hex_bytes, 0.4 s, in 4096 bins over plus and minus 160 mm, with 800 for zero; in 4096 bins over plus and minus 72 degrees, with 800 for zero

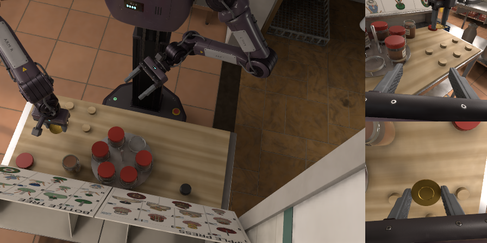R -295 1249 549, 0 100 1, -98 0 17, 50. L -26 1216 710, -72 34 -60, -64 0 77, 79. Base. Camera 2227, 12 90 43, 99 -13 0

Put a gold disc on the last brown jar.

BB454473F800800800ABC7FE7FC7FA80080080047E800800800
